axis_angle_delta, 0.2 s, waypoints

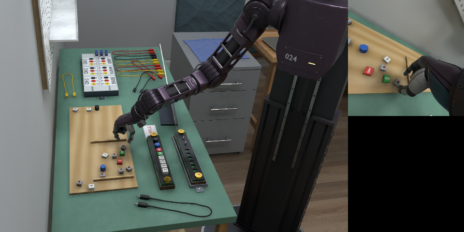R 336 -488 54, 0 0 -100, 27 -96 0, 17, tips 12 18 104, 13 60 105, 6 36 62, -8 34 55, -18 32 50. Base. Camera 1223 225 896, -73 -42 -54, -54 84 7

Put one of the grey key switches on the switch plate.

position: 0.0 0.0 -0.5; rotation: 0.18 -0.04 -0.98 0.2; gripper: 1.7; thumb: 0.0 0.0 0.0; index: 0.0 0.0 0.0; middle: 0.0 0.0 0.0; ring: 0.0 0.0 0.0; little: 0.0 0.0 0.0
base: 0.0 0.0 0.0
